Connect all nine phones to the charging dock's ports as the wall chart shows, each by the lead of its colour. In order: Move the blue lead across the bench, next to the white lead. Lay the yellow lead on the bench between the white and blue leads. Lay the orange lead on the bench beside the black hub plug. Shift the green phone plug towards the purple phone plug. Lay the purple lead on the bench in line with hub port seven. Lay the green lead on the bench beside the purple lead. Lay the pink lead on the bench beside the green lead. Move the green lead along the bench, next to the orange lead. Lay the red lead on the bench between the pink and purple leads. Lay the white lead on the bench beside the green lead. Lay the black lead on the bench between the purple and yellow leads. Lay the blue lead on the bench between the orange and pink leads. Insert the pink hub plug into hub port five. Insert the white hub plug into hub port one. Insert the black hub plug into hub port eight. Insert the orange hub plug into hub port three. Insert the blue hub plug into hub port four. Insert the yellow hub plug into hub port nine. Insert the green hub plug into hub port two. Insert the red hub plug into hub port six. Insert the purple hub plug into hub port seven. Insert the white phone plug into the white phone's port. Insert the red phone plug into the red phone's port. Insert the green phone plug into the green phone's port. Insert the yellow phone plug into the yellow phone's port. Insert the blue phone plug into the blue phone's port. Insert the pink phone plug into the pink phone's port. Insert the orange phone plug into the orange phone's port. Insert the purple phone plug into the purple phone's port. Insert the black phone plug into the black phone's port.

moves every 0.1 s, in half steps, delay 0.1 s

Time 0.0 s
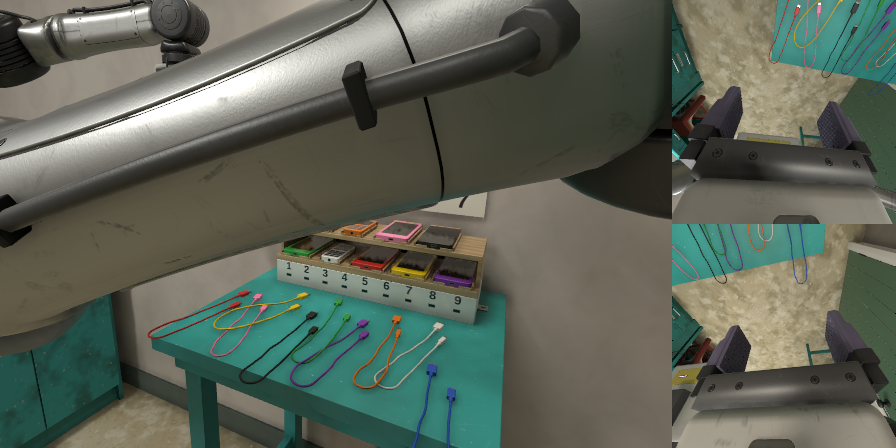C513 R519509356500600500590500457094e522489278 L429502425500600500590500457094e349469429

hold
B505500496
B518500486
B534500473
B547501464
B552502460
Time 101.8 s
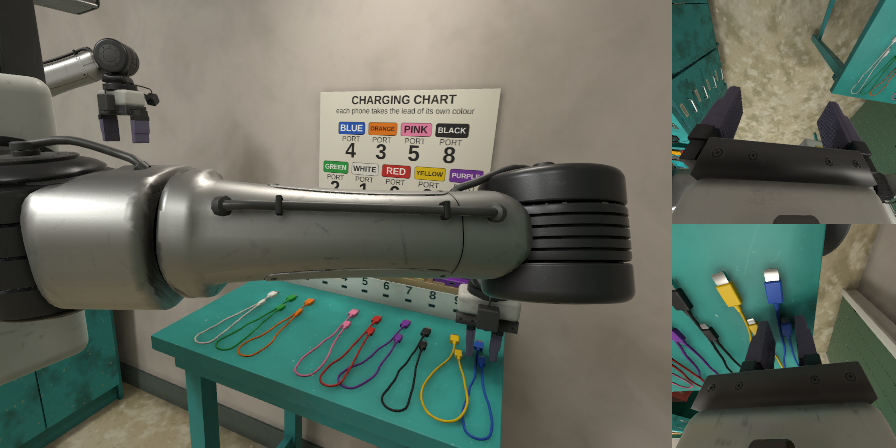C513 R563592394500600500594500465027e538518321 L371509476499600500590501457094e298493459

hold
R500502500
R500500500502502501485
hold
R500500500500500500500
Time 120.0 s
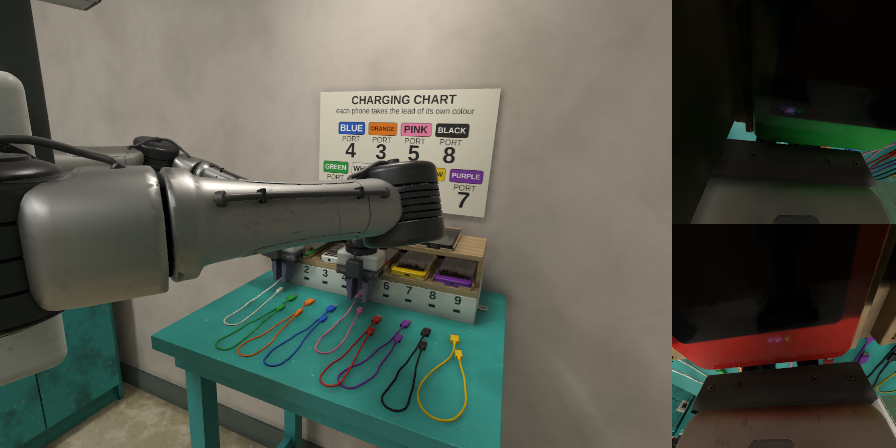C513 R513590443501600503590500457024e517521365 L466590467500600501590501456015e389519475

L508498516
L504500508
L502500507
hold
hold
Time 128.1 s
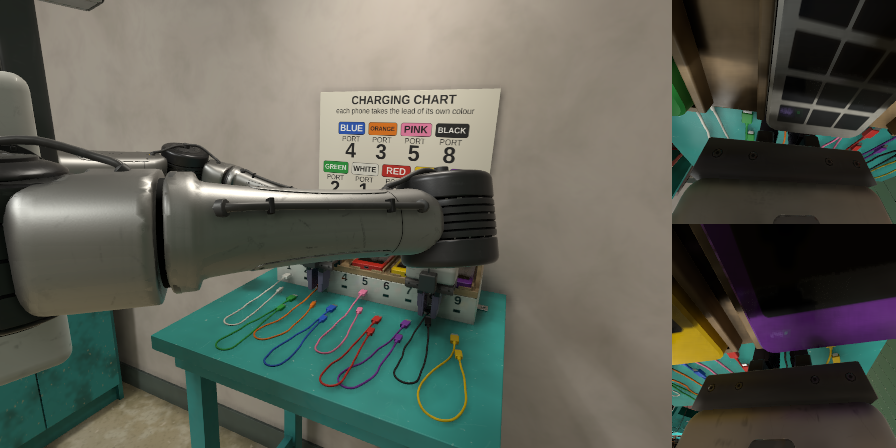C513 R547589426501600503590500457015e527522348 L489589454501600503590501457015e410522463

R510496523 L513494525
R512494527 L515494529
R514494528501498498500 L515494529
L515494529
L513494520
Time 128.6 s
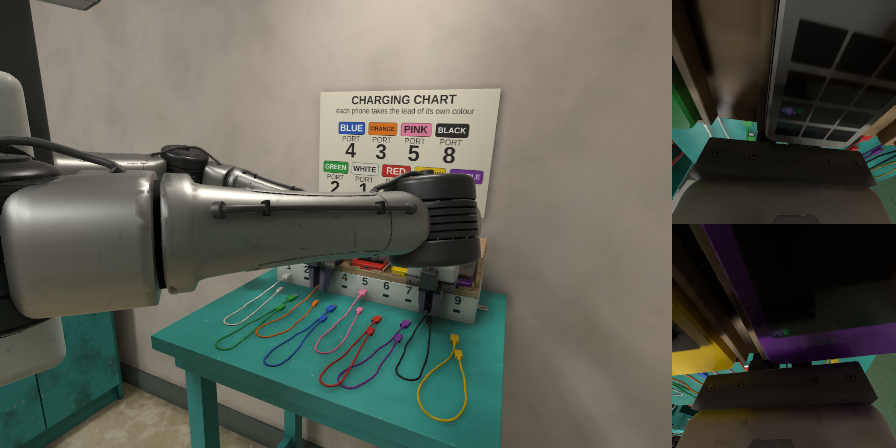C513 R548589428501600501590500457015e524523353 L490589456500600502590501457015e411523462

R507496510 L507496513e499492502
R502498504 L505498506
R500498503 L504498505
R500498503 L504498505
hold
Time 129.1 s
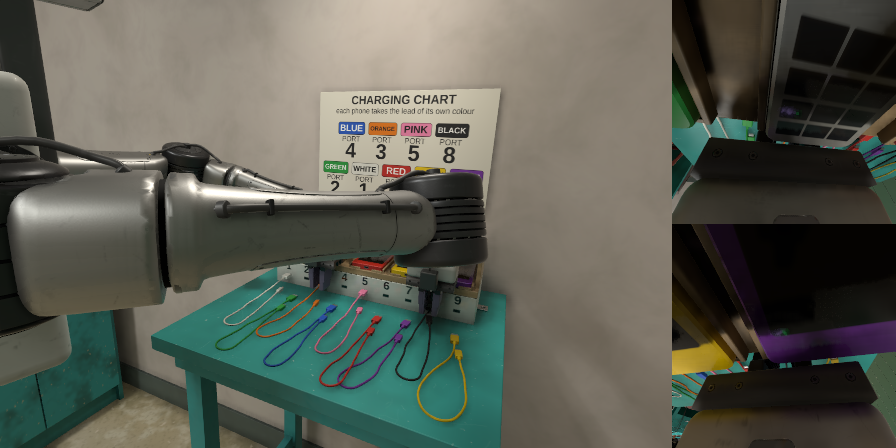C513 R548589428502600503590500457015e525523351 L490590456500600503590501457015e411522462

hold
R500500500 L502498501
R498500496e503490492 L500500497
L498500496
hold
hold
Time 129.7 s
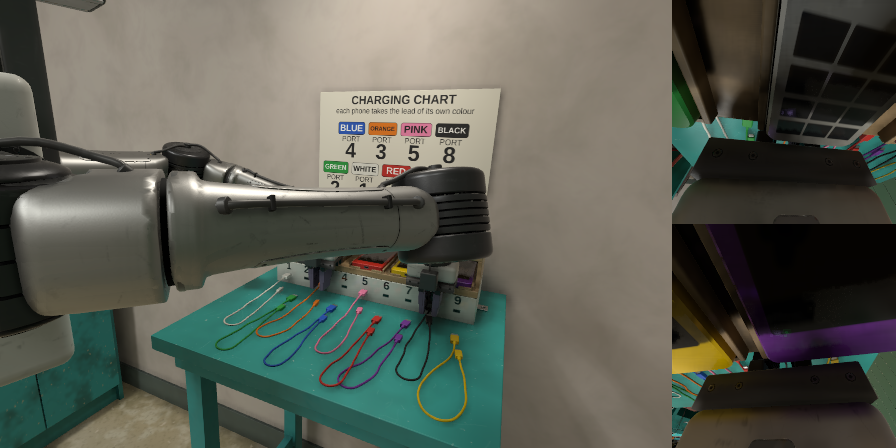C513 R548589428502600503590500457015e526522350 L490590456501600504590501457015e411522463

R500500500 L501498498
R500500503500500500510 L502498501500500500510
R500500503500500500509 L503498502500500500509
hold
hold
hold
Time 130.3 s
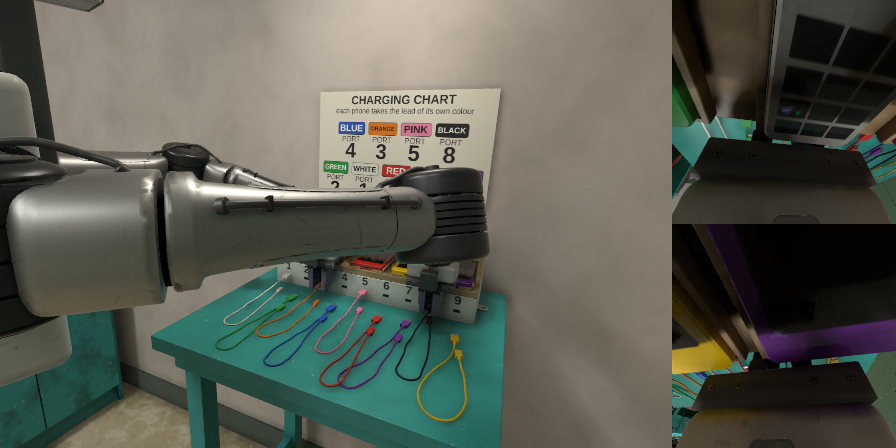C513 R548589428502600503590500457015e525522351 L490589456501600503590501457025e411522462

hold
hold
hold
R501490496 L498492496
R497480490500500500503 L496480489500500500504
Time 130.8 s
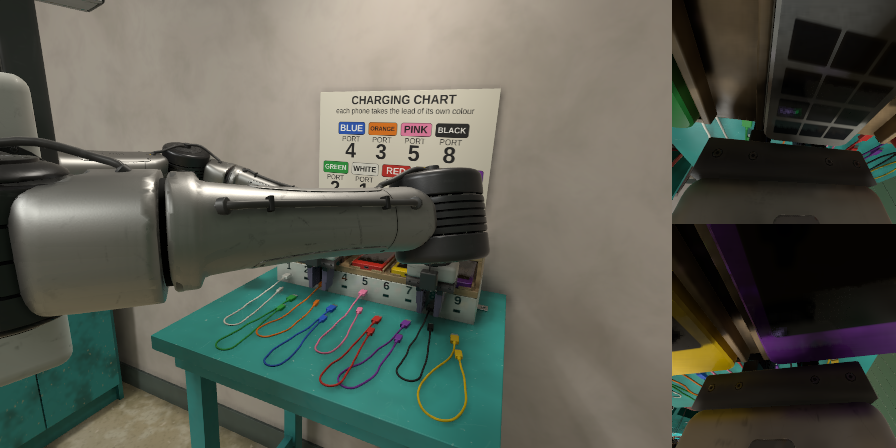C513 R548589428502600503590500457024e525522351 L490589456501600503590501457024e411522462

R498466476500492500500 L498466476500502500500
R503462457500486500500 L503462457500506500500
R518472433500480500500 L517474432500508500500e525480481
R529492419500478500500 L529492419500510500500e540490468
R530512422500478500500 L530512422499508502500e540506465
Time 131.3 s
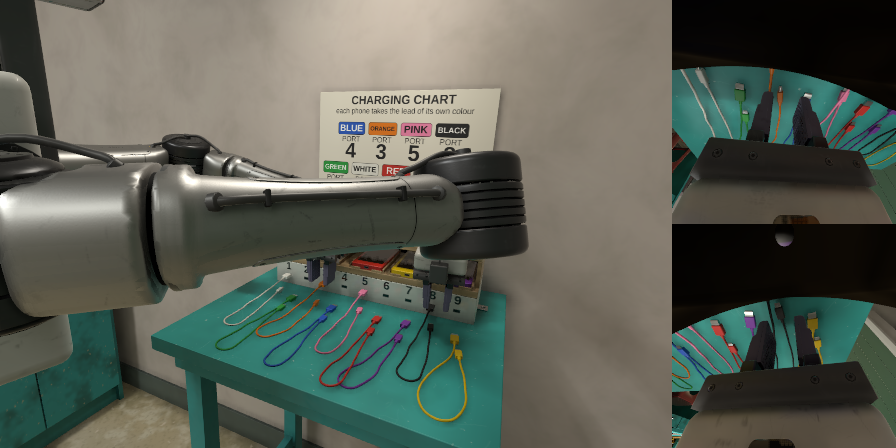C513 R550582417502600504595500468027e530517341 L492582445501600504588501453028e412517461

R522524439499482502500 L523526437499506502500e533516470
R512526461499490502500 L512526461500504500500
R506518479 L505518481
R503510492 L502510491
hold
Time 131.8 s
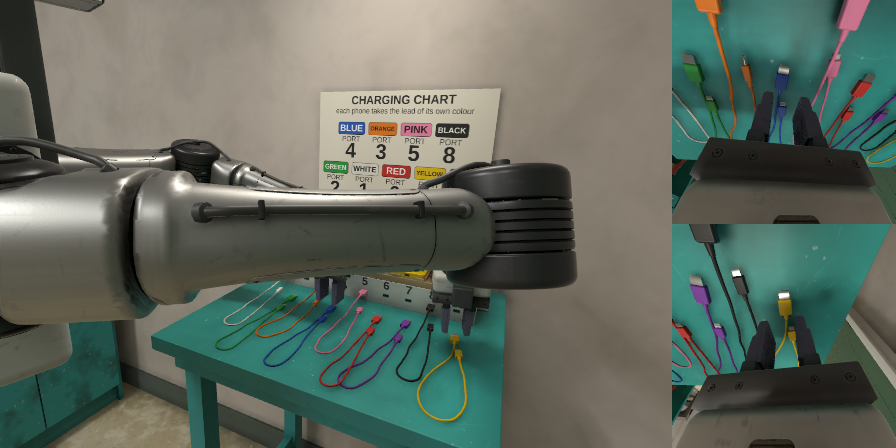C513 R554587405501600503598500478027e533518328 L496587433501600503586501449028e420520455

hold
hold
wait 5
R500508500 L498506503500496500500
R501516498 L496514505500492500500
R502526497 L495526506500486500500
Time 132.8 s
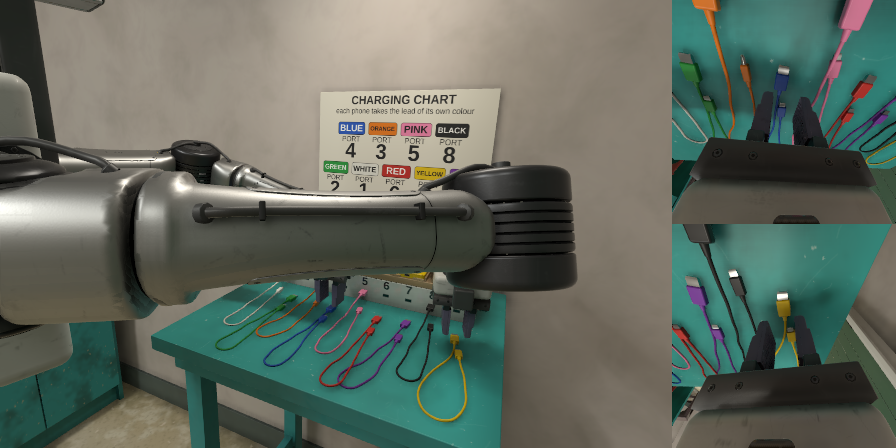C513 R555588405501600503598500478027e533519328 L496588433501600503587501451028e420520455

R502530497 L495532506500484500500
R501528498 L496528505500488500500
R500520500 L499520502
hold
R502502501
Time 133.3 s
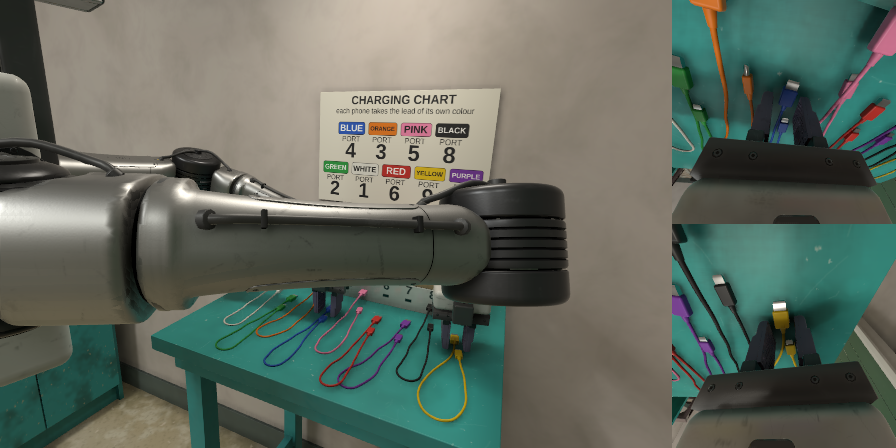C513 R555594405501600503598500478027e533522329 L495595434501600503591501459028e420524455

L500500500
R500500500500500500473 L500500500500500500472
hold
hold
hold
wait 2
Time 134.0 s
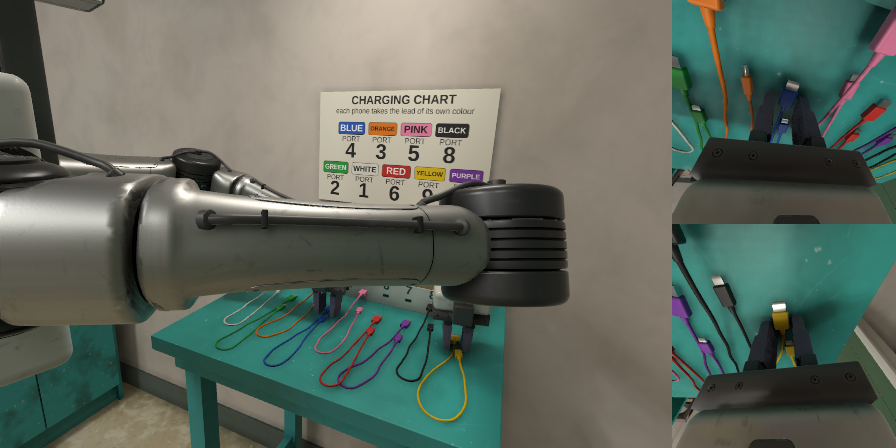C513 R555595405501600503598500478018e533523329 L495595434501600503591501459020e420525455

hold
hold
hold
hold
R500490503 L500490500
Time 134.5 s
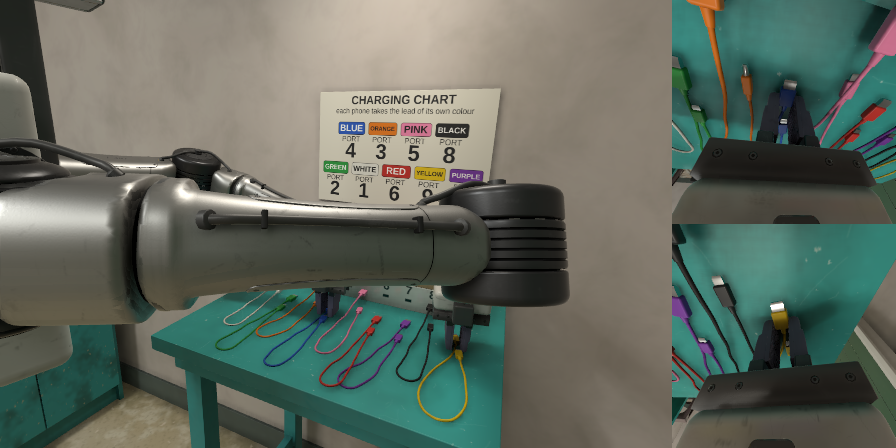C513 R555594405501600503598500478015e533523329 L495595434501600503591501459015e420525455

R500482507500504500500e500486507 L501482506500502500500
R502478524500516500500e496486525 L509478524
R506480542500526500500e491492541 L514480544500502500500e500490500
R505486549500528500500 L516486548500502500500
R506492548501524498500 L516492542
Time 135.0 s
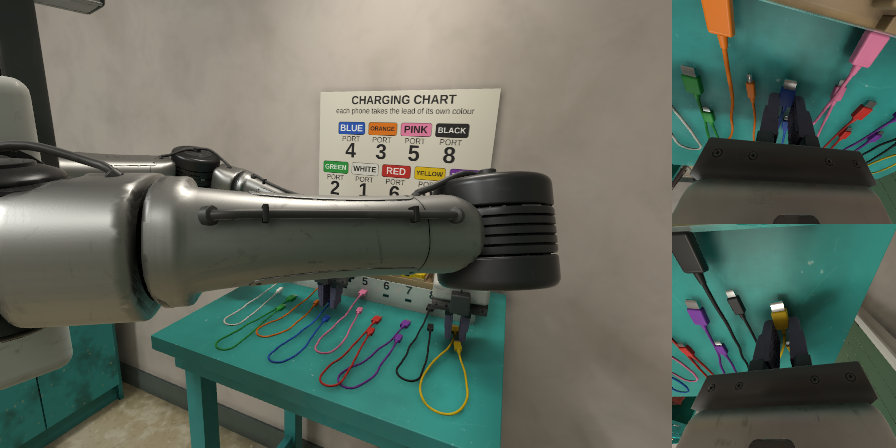C513 R556591409501600503595500468015e532521333 L496591439501600503591501458015e419523455

R507500533500514500500 L512502530500502500500
R509500522 L508500519
R509500514 L506500515
R507500513 L507500513
L504500508
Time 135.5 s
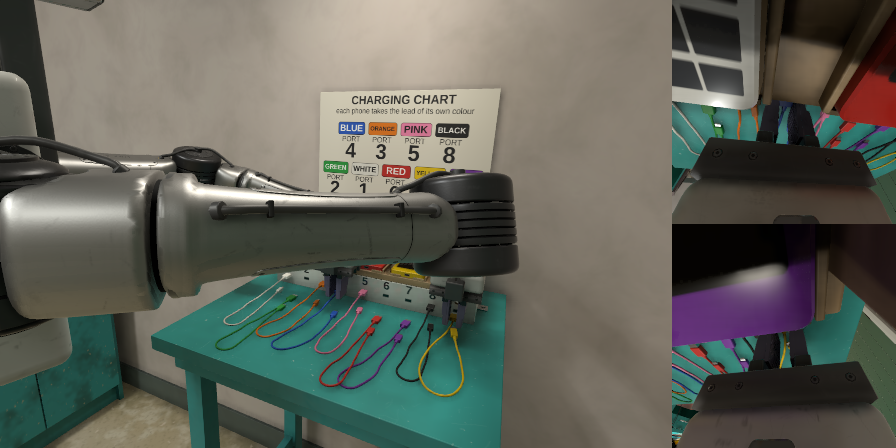C513 R558590418501600503590500457015e529522343 L499590446501600503590501457015e420523454

R500500503
L500500500
hold
R502500501
hold
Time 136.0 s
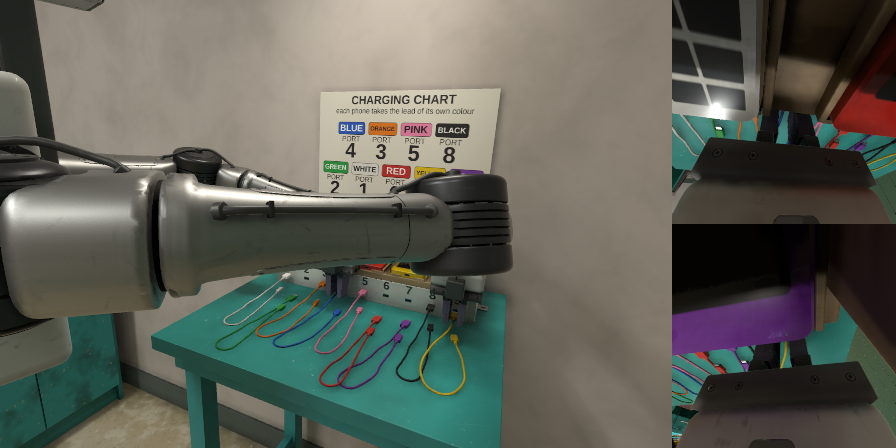C513 R558590419501600503590500457015e528522344 L500590447501600503590501457015e421524454

hold
R502500504 L502500504
R505500506 L505498506
R506498512 L507498510
R506498515 L507498513
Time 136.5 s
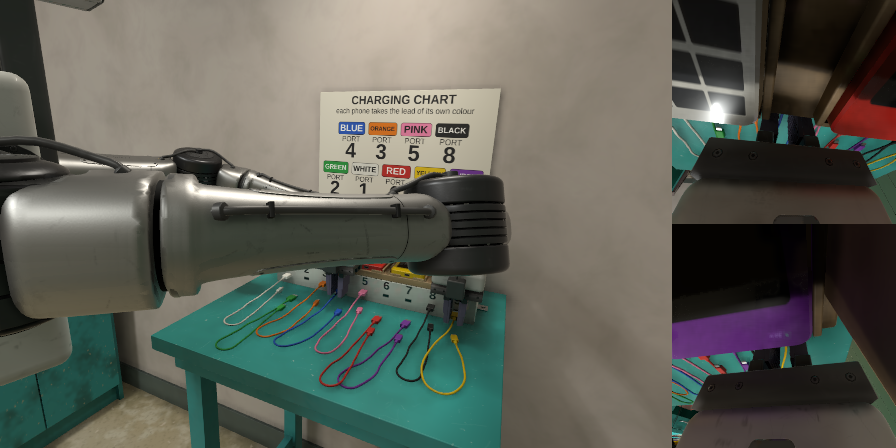C513 R559590419501600503590500457015e528523345 L500590448501600503590501457015e421524453

R508498519 L508498519
R512496524501500498500 L512496527
R514494528 L516496532
R515494529 L518494536
L515494529
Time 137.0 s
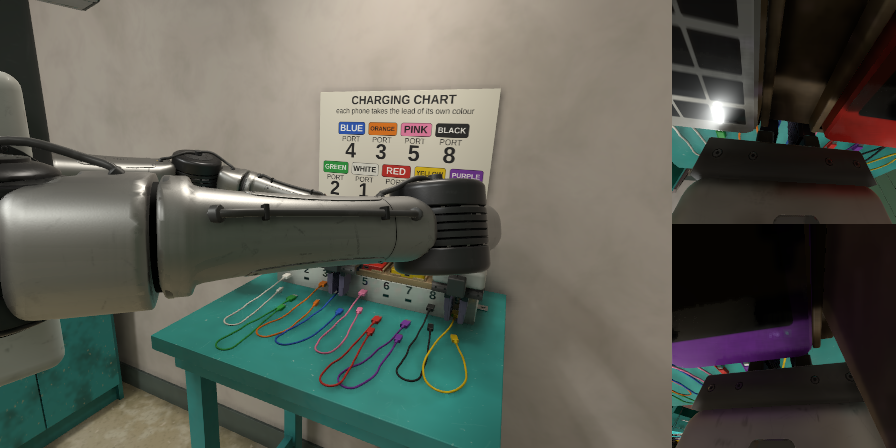C513 R560589422501600502590500457015e525524350 L501590450499600502590501457015e422525452

hold
R507496513 L509496514
R504498505 L505498506
R504498505 L504500505
R504498505
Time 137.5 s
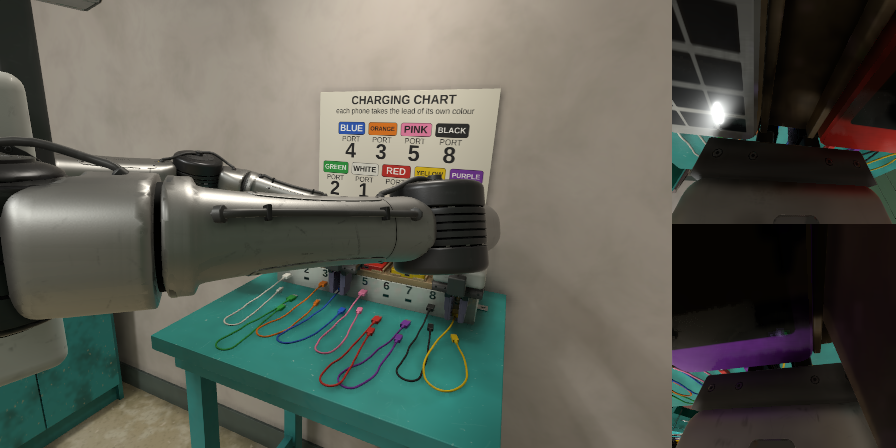C513 R560590422501600502590500457015e526524350 L501590450500600503590501457015e422525452

hold
hold
R502498501 L502500501
R500500497 L500500497
hold
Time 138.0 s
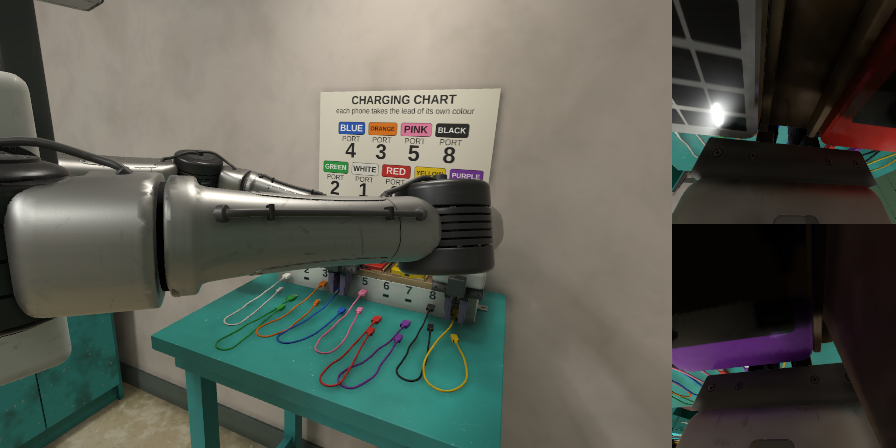C513 R560590422502600503590500457015e526524349 L501590450501600503590501457015e422525452

hold
R502498501 L500500500
R502498504500500500510 L502500504500500500510
R502498504500500500509 L502500504500500500509
hold
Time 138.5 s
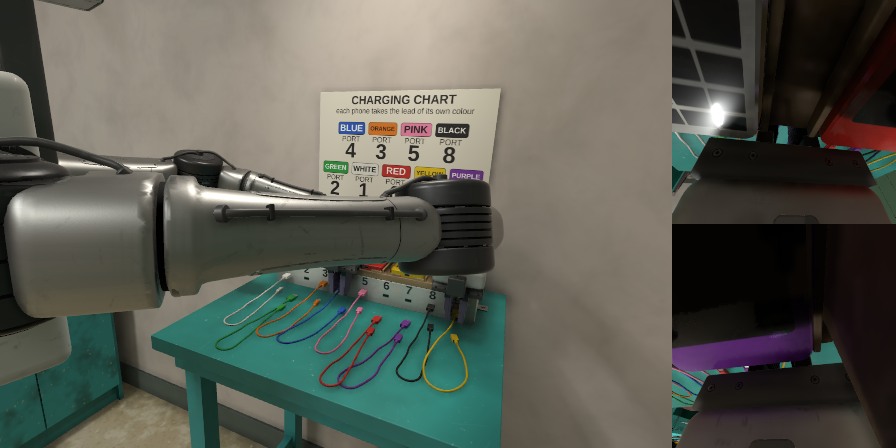C513 R560590422502600503590500457015e526524349 L501590450501600503590501457015e422525452

hold
L500500500
hold
hold
hold
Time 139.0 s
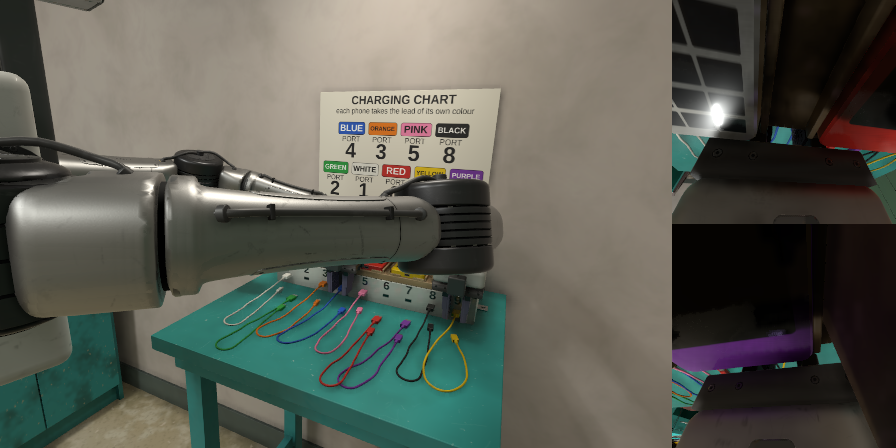C513 R560589422502600503590500457024e526524349 L502590451501600503590501457024e422525452

hold
hold
R496490495500500500503 L498492496500500500503
R490478490e508474483 L493482492e497480508
R470464487500502500500e516462469 L480472487500502500500
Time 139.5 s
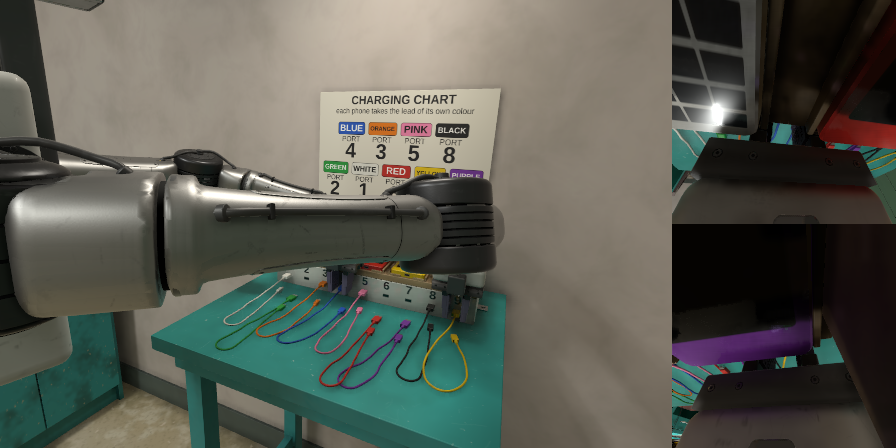C513 R560588422502600503590500457024e527523348 L501589450501600503590501457024e422525453

R444460487500504500500 L463468486500504500500
R414472497500506500500 L443472486500504500500
R396490508499506502500 L429482491500506500500
R389500513499506502500 L421494495500506500500
R391504514500506500500e496484509 L420504496499506502500
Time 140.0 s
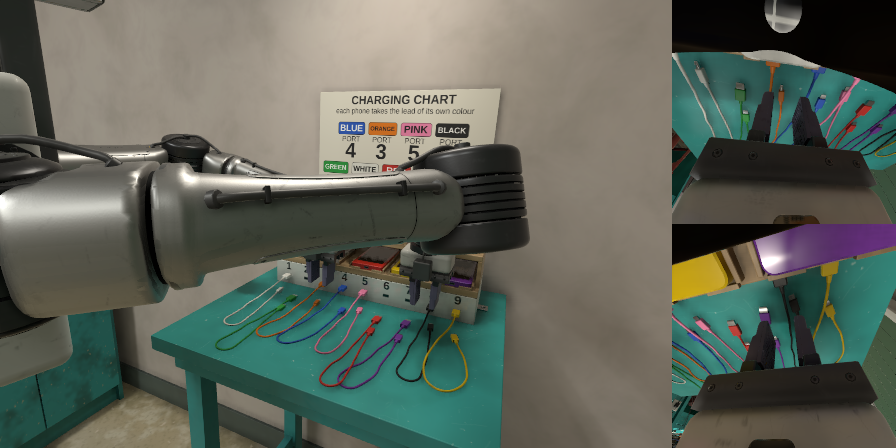C513 R540581421502600503589500453027e529515341 L488582447502600504588501453027e412517462

R401514510500506500500 L428514495499506502500
R416524508 L441520495
R440528502499502502500 L460522497e473498515
R466522502 L477518497e487498507
R489512501 L491508498e492500504
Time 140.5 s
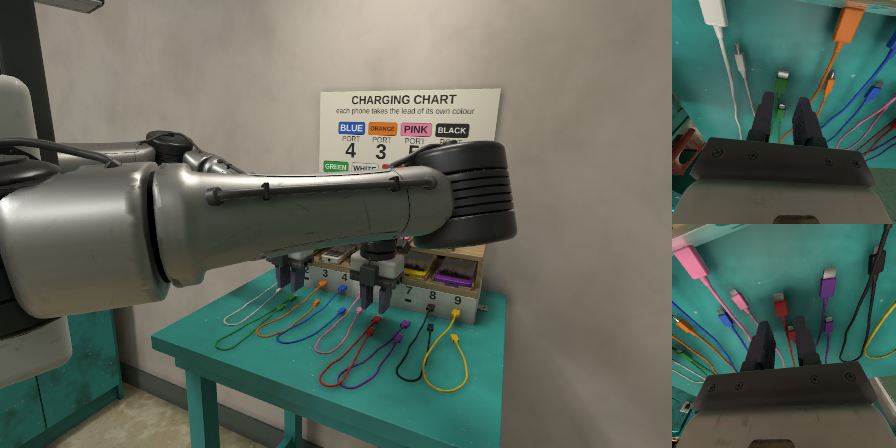C513 R519586423502600503587499450027e528515344 L473586446501600504587501450027e399516470

L498502499e496502502
R500502500
L500498500500502500500
hold
hold
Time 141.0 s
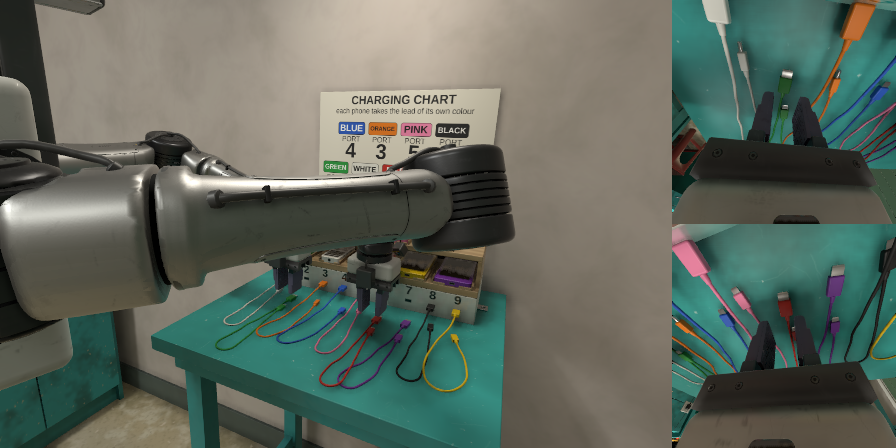C513 R518587423502600503587499450027e528516345 L472587446501600504587501450027e398516471

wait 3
R501506498 L498508499500496500500
R504514495500502500500 L498516499500492500500
R505524494 L497526498500488500500
R505532494500502500500e500508500 L497532498500486500500
R502528497e500508500 L498530499
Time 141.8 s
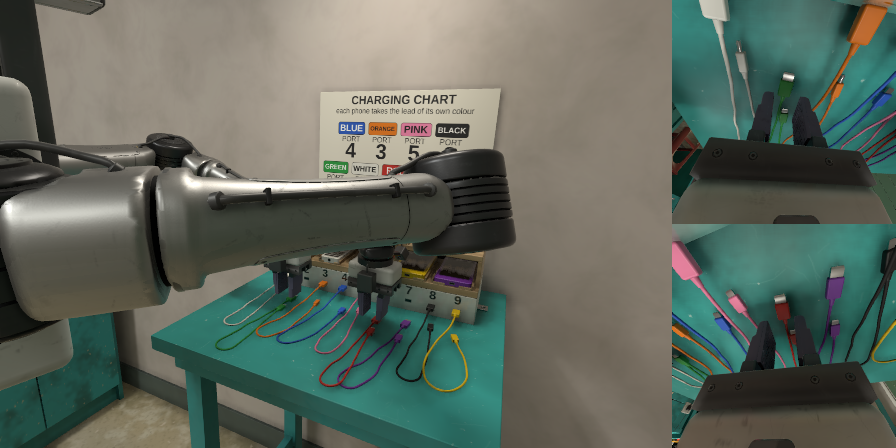C513 R518590423502600503586500449027e528517345 L472590446501600504589501454027e398518471

R501518498 L500520500
R500510500 L500510500
hold
L500500500
R500500500500500500473 L500500500500500500473
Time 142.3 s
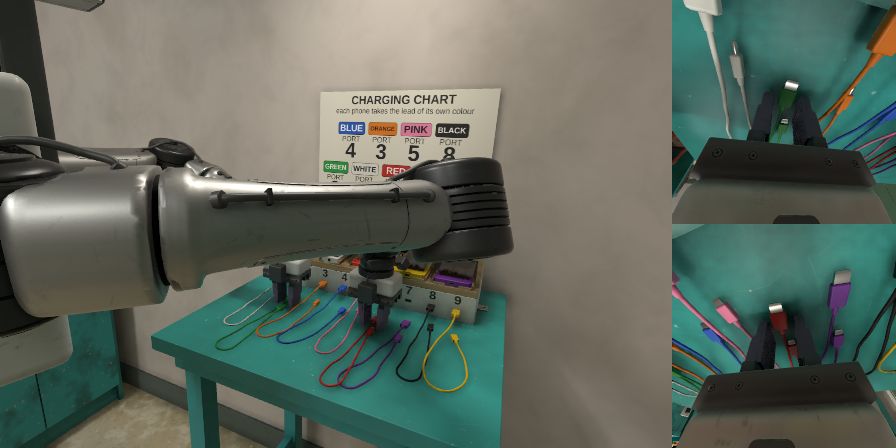C513 R519595422502600503586500449027e528519345 L471595445501600504591501458027e399520470

hold
hold
hold
hold
hold
hold
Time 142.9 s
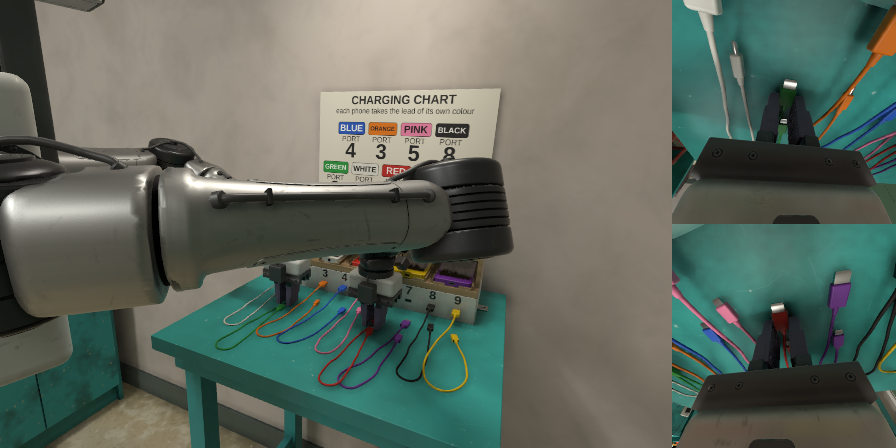C513 R519595422502600503586500449015e528519345 L471595445501600504591501458015e399520470

hold
R499490502 L502490501
R501482506500498500500 L502482507
R508478526500492500500 L507478523
R512480544500488500500 L512480540
R512486550500488500500 L515486547500502500500
